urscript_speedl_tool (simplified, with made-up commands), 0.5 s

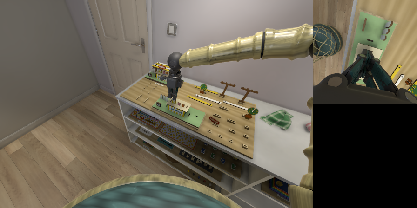R 103 489 577, 2 100 -1, 54 0 84, 0. Base. Head 9 44. Camera 631, 0 69 72, 100 0 0

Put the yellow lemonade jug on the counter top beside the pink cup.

speedl(in_tool([-0.001, 0.000, 0.007, 0.00, 0.00, 0.00]), a=5)
rq_move(255)
set_base([0.000, 0.000, 0.000])
set_head([0.00, 0.00])
